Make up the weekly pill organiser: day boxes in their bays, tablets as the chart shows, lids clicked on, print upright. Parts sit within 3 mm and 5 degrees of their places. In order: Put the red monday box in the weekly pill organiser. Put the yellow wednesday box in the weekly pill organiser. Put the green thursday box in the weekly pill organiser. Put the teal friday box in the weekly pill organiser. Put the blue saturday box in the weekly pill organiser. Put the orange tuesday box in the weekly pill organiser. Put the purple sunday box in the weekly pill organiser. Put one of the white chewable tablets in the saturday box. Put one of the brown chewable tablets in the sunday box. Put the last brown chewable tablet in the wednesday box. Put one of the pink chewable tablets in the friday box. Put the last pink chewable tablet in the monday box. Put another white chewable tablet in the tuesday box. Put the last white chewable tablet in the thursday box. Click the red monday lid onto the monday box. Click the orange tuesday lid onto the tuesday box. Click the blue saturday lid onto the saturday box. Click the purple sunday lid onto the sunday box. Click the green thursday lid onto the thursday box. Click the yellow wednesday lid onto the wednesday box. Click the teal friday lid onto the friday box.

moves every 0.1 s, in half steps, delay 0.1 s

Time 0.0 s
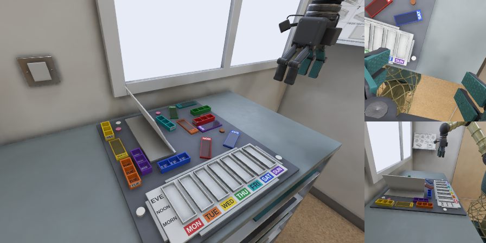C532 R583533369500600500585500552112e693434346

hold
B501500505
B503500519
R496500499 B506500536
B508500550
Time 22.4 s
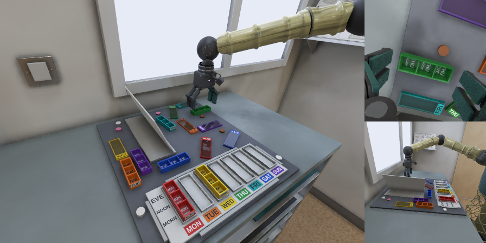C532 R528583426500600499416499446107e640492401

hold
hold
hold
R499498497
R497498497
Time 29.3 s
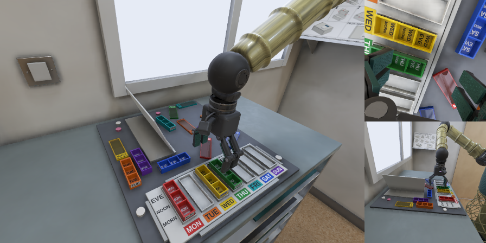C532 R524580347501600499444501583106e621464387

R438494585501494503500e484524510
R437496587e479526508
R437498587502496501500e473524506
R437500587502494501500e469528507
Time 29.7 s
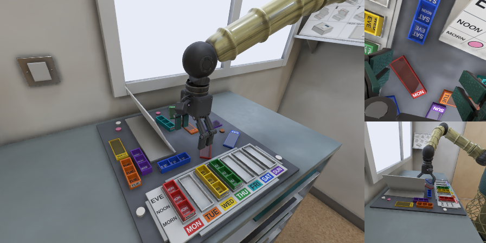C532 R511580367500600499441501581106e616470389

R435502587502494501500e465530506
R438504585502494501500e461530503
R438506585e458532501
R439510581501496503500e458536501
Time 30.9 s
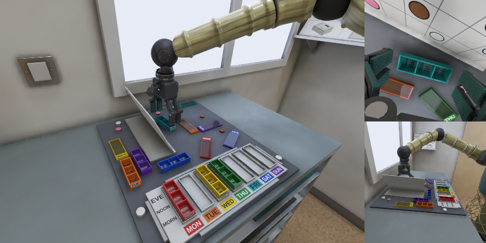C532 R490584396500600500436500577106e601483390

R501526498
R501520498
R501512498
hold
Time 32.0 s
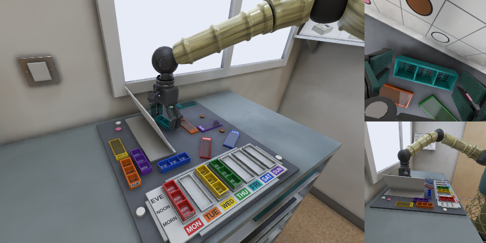C532 R490588396500600500436500577106e601485390

hold
R498500499500500500481
hold
hold
R501500498
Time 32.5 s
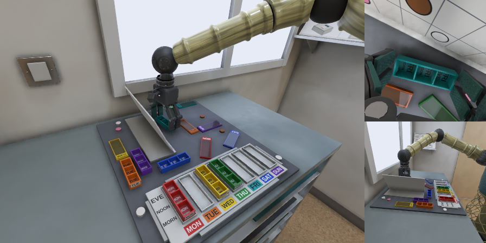C532 R490588396500600500436500577096e601485390

hold
hold
R507482492
R519464481
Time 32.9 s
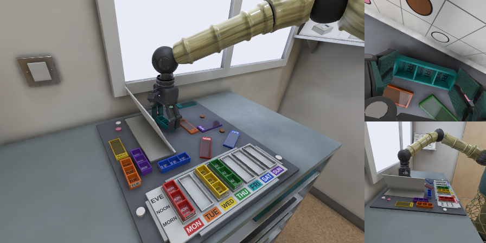C532 R490588396500600500436500577095e601485390

R543460457500502500500e545468504
R565468434500504500500e559464506
R576478423498506499500e562462503
R578484419498506499500e559464500
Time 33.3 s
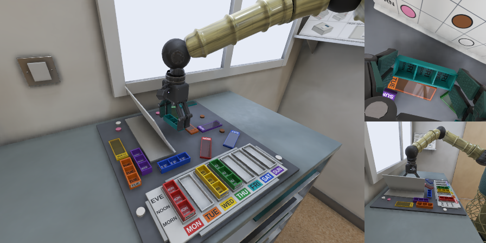C532 R503580383499600501438499579095e613475390

R578490418499506497500e555468498
R580492418499506497500e553470498
R579494420499506497500e549474497
R579496420499506497500e547476496
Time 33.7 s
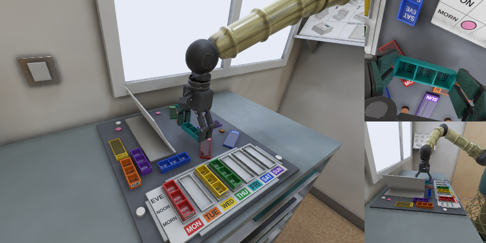C532 R520579366499600501442499581095e625469390

R578498419498506499500e542478494
R578502419498506499500e539480495
R578504419499506497500e537482497
R574506425499504497500e529486494
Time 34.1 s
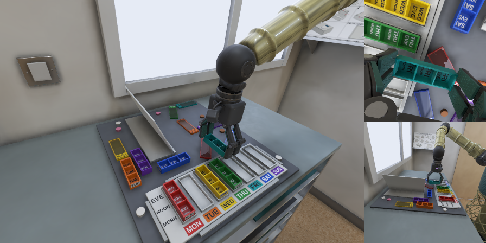C532 R537579348499600501446499584095e634464388

R556514442499504497500
R535518463
R516514482
R504504495498500499500
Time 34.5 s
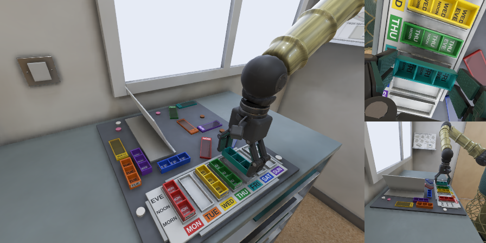C532 R545582339500600501447499585095e636462388

R501500498
hold
hold
hold
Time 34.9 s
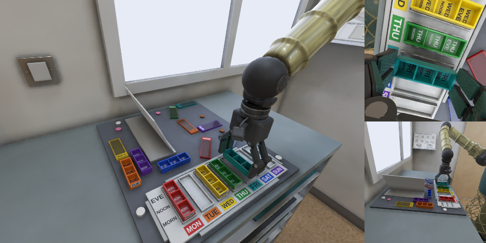C532 R546582339500600500447500585095e636462388

R498508499
R498518499
R498522499
R500516500
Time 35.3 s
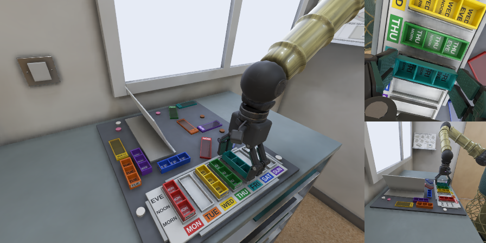C532 R545585339500600500447500585095e634463388

R500508500
hold
hold
R501500498500500500511
Re503506505
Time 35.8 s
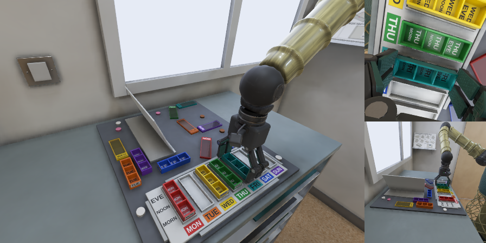C532 R545586339500600500447500585095e633464388

hold
hold
hold
hold
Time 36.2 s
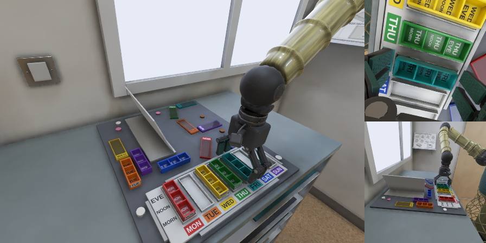C532 R545586339500600500447500585107e633464389

R496480501500504500496
R487462500500512500500
R464462501499536502500e486476483
R438476504499562502500e458476481
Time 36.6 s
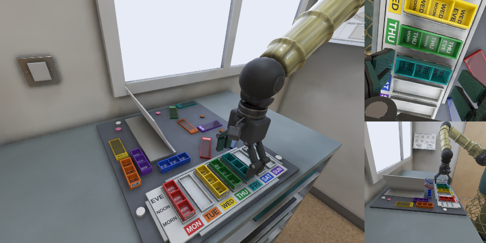C532 R542580339499600500459500591103e633461387

R423488505498574506500e445476476
R423494505500574508500e445476474
R425494506501576511500e442472469
R427496505500574513500e439468462
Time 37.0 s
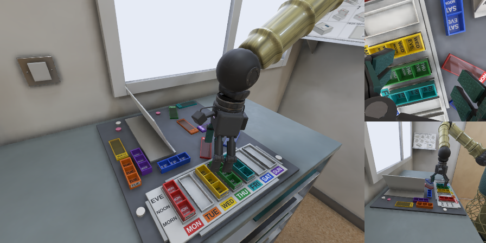C532 R525578341494600501515500599102e620455381

R425500504503574511500e432466456
R425504506505576510500e424466449
R427506506506576508500e417470443
R429508505504572508500e415476442
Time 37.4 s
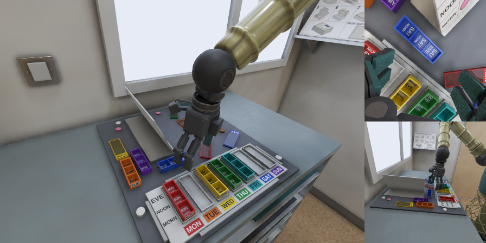C532 R509579343490599509566500575103e604449370

R444514504503556505500e429488453
R461516503501538503500e447498469
R483510501502520501500e471502485
R496502501e491500495
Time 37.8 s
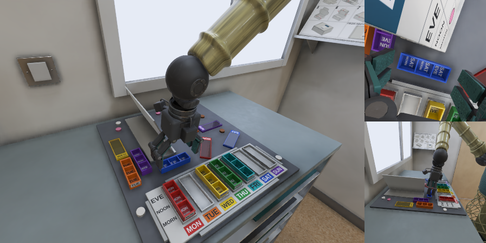C532 R500582343492599514586500551103e592447363

R500500500
hold
R500502500
R500512500
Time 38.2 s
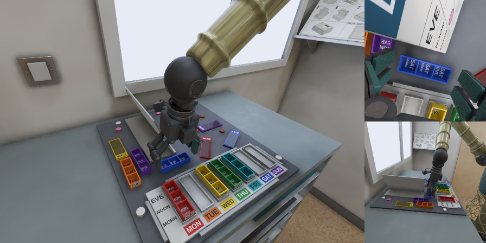C532 R500582343492599514586500551102e592447363

R502524501
R500526500
R500522500
R501512498
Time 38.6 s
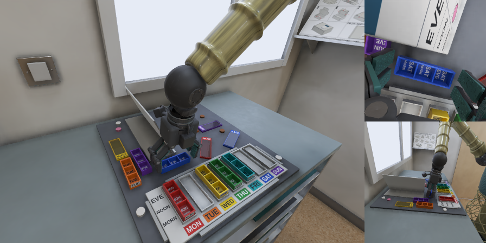C532 R500587344492599514586500551103e589449363

hold
hold
hold
R500500500500500500484
hold
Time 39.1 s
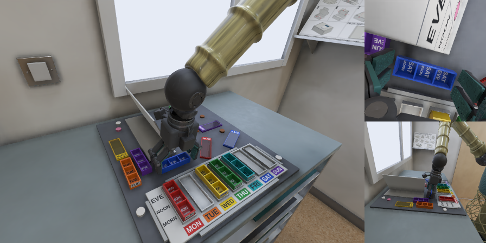C532 R500588344492599514586500551102e588449363

hold
hold
hold
hold
R506480500500494500500
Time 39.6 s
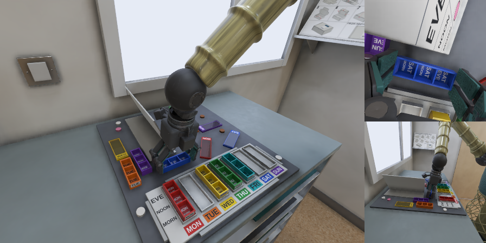C532 R500588344492599514586500551095e588449363

R519462500500484500500e545488516
R550456501500462500500e580490538
R578462505500438500500e609498553
R592474508500426500500e620510558
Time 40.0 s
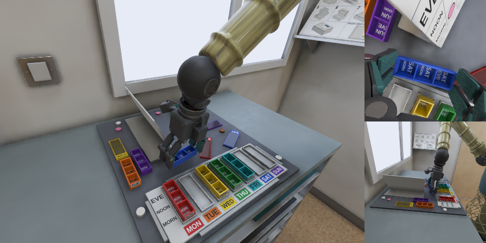C532 R510579344488599511568500573095e604447369

R594484506500424500500e624522560
R593490504499424497500e621532557
R591494503501424498500e618540552
R593498504501426498500e619546548
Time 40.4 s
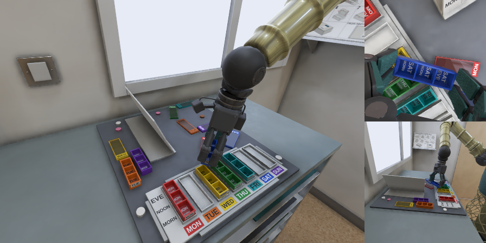C532 R528577345484599504524500597095e625451379

R592502506501426498500e619552541
R592506506501424498500e615556534
R589510505501428498500e607558527
R566518502501446498500e574546519
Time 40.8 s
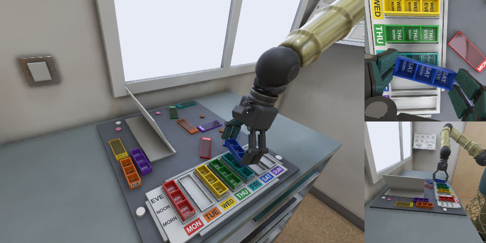C532 R551578346484599494461499592095e658465389

R539524502501466498500e538534514
R516518501
R504506499501496498500
hold
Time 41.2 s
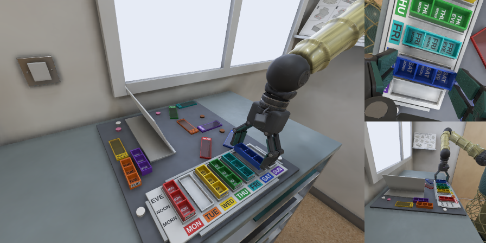C532 R556581346486599492447500585095e663470391

hold
R498510499
R498520499
R501520498
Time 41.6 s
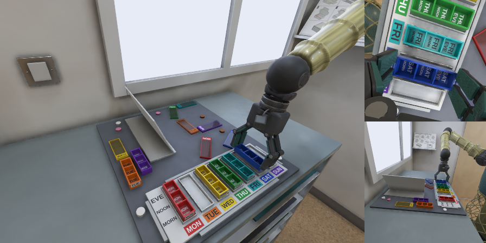C532 R556584346487599492447500585095e661470391

R501514498
R501508498
hold
hold
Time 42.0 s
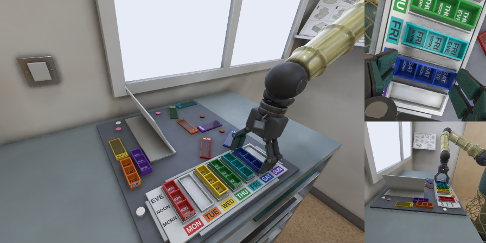C532 R556586345487599492447500585095e660471392

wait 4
R500500500500500500511
hold
hold
hold
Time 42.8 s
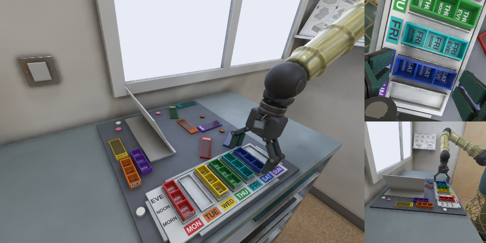C532 R556586346487599492447500585106e661471392

hold
hold
R492480498500506500500
R482464497500516500500
R463460492500538500500
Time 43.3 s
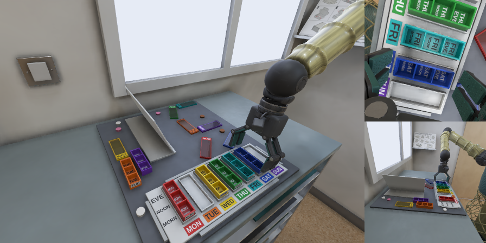C532 R555582345486599493452500588106e660468390

R440466490500558500500e438448478
R428474488501570498500e414444473
R428482488499572497500
R431486487499572497500
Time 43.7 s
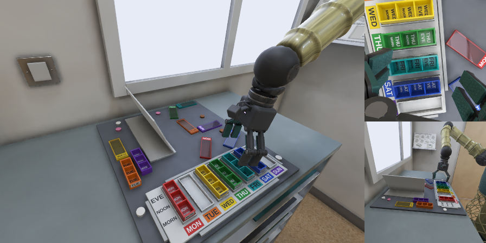C532 R541576343486599500499500600106e643456384

R432488489499572497500e401450454
R432492489499572496500e405460456
R432494489497572495500e406466454
R431496487497572497500e408470452
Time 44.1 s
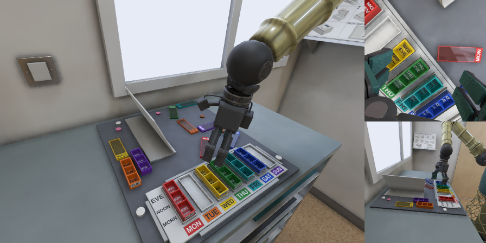C532 R526574342491599506552500585106e621446374

R431496487497572497500e414478454
R431498487497572497500e418484455
R432498489496570499500e424488455
R432500489496570499500e428490456
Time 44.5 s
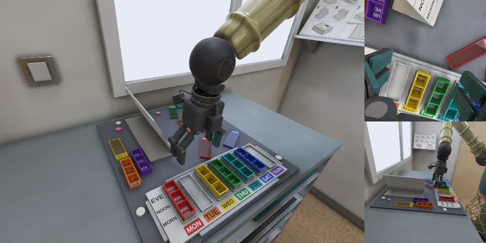C532 R511574339497600507589500546106e602442364

R433502487494572500500e430496457
R431504487494572500500e433498458
R432504489496572501500e436502457
R432504489496572501500e438504458
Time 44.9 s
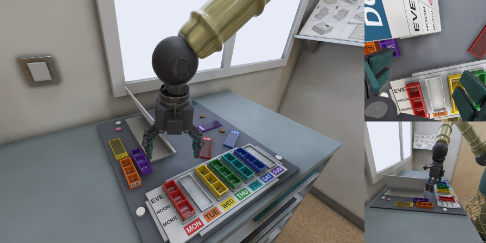C532 R496574337501600503600500492106e587442355

R431508487495572503500e440506458
R431510487497570503500e439506454
R430512489497570503500e438508449
R432516489499570502500e437512447
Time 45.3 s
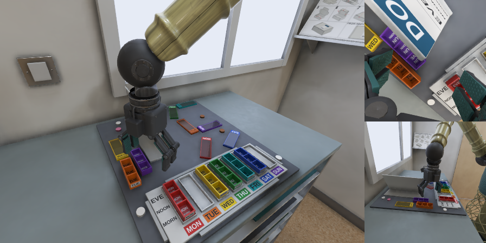C532 R480576335501600500581500441106e573444345

R435522488499568502500e437516447
R450530491499552502500e448518459
R468530494499534502500e462518474
R488518498501516503500e481510488
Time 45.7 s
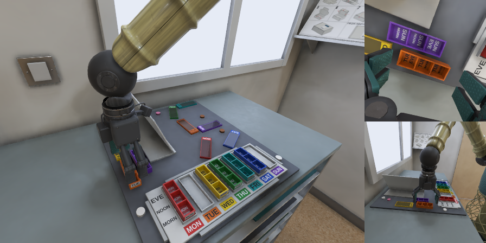C532 R469582333500600500551499414106e561448336

Re495502496
R500498500
hold
R500502500
